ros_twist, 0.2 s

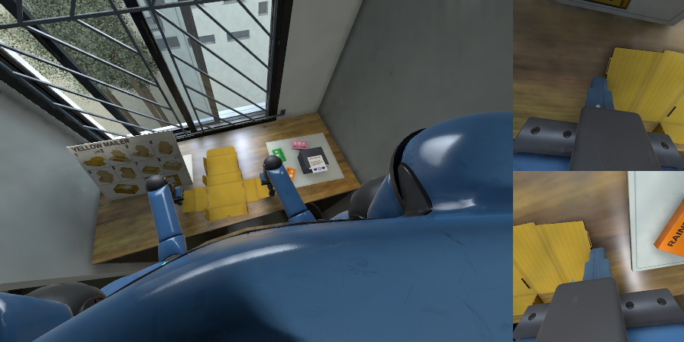R 393 -188 19, 0 0 -100, -12 -99 0, 0. L 446 262 20, 0 1 -100, -11 -99 -1, 0. Base. Camera 90 -19 864, 42 -14 -89, -31 -95 0

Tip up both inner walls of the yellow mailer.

right_twist: {linear: {x: 0.004, y: 0.055, z: 0.090}, angular: {x: 0.00, y: 0.00, z: 0.00}}
right_gripper: {position: 0.000}
left_twist: {linear: {x: -0.004, y: -0.053, z: 0.093}, angular: {x: 0.00, y: 0.00, z: 0.00}}
left_gripper: {position: 0.000}
cmd_vel: {linear: {x: 0.000, y: 0.000}, angular: {z: 0.00}}
